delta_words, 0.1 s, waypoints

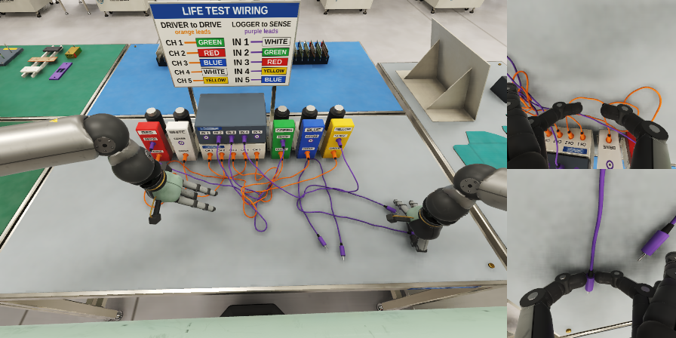R 493 693 266, 22 97 8, 9 -10 99, 9, tips 0 -16 128, 23 102 129, 0 12 131, -23 100 132. L -213 591 327, 13 97 18, -99 11 12, 24, tips 0 22 129, 23 -102 129, 0 -20 130, -23 -101 131. Base. Head -2 53. Camera 695, 0 80 60, 100 0 0

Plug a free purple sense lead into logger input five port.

R down 1 tipaway 0 close 9t500505497i500495505m500490493r500497503 L up 1 open 1t500500500i500500500m500500500r500497497 B500500500 E501499
